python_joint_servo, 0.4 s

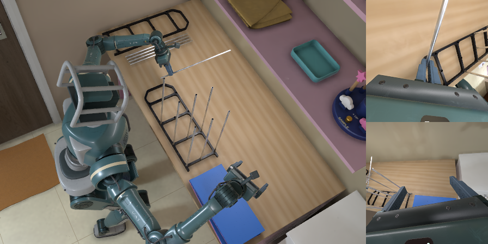R joints 111 75 -69 87 -76 77 -9, 513 -413 446, 74 36 -57, 44 -90 0, 110. L joints 29 66 -22 99 -89 78 -4, 472 342 95, 26 -45 -85, -42 -85 32, 7. Torso joints 310. Base. Camera 8 -785 1728, 23 44 -87, 94 -32 8
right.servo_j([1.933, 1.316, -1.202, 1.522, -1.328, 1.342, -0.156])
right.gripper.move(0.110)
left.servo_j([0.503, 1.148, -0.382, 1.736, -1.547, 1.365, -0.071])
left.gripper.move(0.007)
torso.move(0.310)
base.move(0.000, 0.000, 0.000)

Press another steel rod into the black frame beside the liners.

right.servo_j([1.935, 1.314, -1.201, 1.520, -1.328, 1.345, -0.156])
left.servo_j([0.425, 0.954, -0.281, 1.754, -1.407, 1.199, -0.481])
left.gripper.move(0.000)
torso.move(0.309)
